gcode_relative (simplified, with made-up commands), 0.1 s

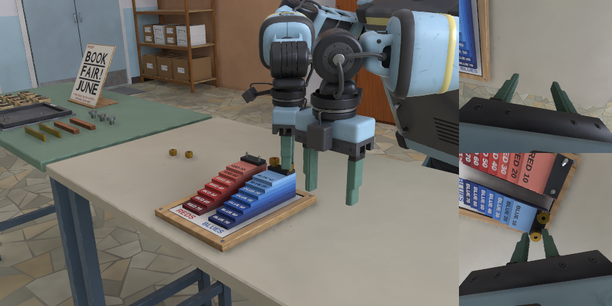R 543 81 98, 1 -1 -100, -62 -79 0, 27. L 600 311 135, 0 -1 -100, -33 94 -1, 66. Base. Camera 994 852 434, -36 -87 -33, -92 40 -5

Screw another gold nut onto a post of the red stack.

T1 G91 G1 X0.9 Y-2.3 Z4.2 A0.0 B0.0 C0.8 S26.6
